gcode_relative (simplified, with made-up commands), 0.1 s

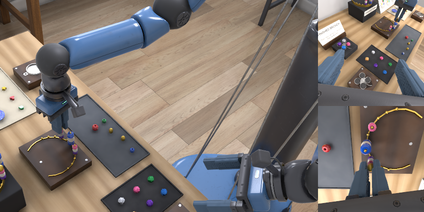R 649 -195 75, 0 0 -100, 92 39 0, 11. L 492 190 222, 57 -63 -53, -74 -67 0, 94. Base. Camera 858 444 861, -44 -54 -72, -84 53 12

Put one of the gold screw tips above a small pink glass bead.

T1 G91 G1 X0.1 Y0.0 Z0.0 A0.0 B0.3 C-11.7 S1.2
